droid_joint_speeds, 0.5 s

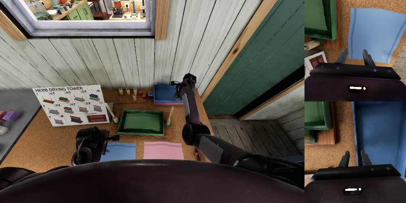R joints 36 -9 12 58 22 -94 63, 612 -178 99, -1 26 -97, 100 1 0, 36. L joints -42 -1 3 140 8 -95 79, 257 252 132, 6 0 -100, -100 0 -6, 48. Torso joints 843. Base. Head 0 54. Camera 126 7 744, 58 0 -82, 0 -100 0

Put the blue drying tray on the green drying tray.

[0.10, -0.01, 0.13, -0.35, -0.07, 0.27, 0.00, 0.68, 0.00, 0.00, 0.00, 0.00, 0.00, 0.00, 0.00, 0.56, 0.000, 0.000, 0.000, 0.000, 0.00, 0.00]
